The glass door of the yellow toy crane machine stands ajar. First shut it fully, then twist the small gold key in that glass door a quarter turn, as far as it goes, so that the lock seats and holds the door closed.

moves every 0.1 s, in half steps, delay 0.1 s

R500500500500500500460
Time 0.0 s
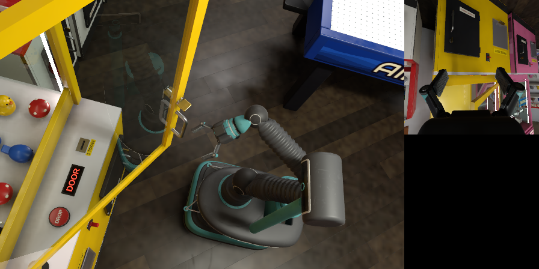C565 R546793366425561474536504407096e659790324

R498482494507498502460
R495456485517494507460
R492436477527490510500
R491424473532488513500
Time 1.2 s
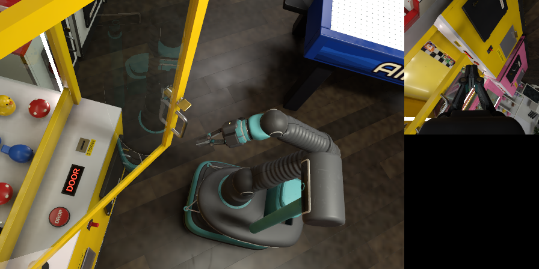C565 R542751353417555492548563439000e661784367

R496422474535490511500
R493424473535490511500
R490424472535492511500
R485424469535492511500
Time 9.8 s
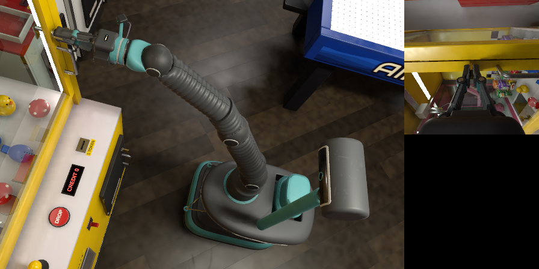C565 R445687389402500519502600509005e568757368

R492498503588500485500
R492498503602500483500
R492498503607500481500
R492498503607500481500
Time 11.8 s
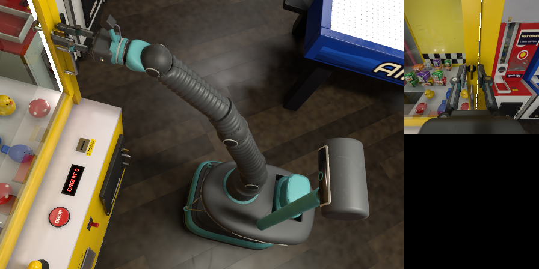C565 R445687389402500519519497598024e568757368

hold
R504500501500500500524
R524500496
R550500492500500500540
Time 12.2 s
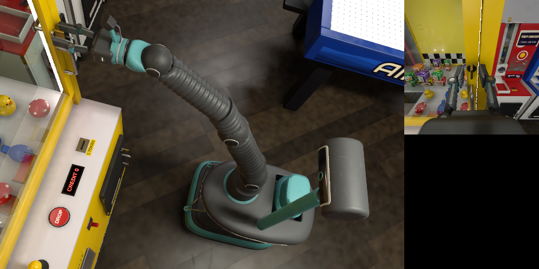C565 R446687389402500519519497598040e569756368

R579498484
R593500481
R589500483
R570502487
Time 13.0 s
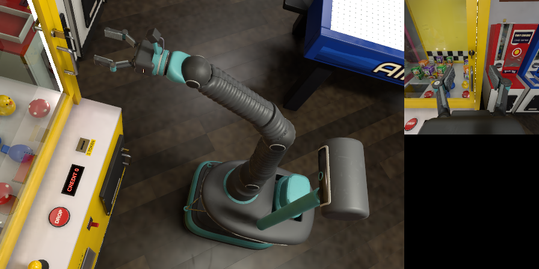C565 R470687384402500519519497598072e603746362

hold
hold
hold
hold
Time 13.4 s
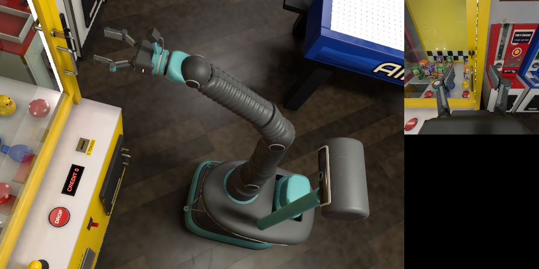C565 R470687384402500519519497598072e603746362

hold
hold
hold
hold
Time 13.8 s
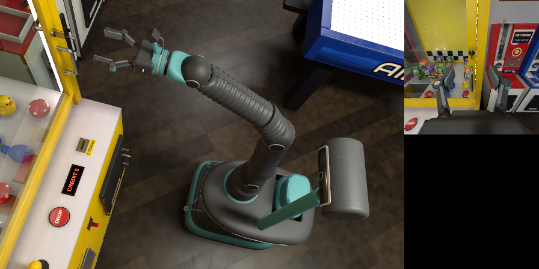C565 R470687384402500519519497598072e603746362

done
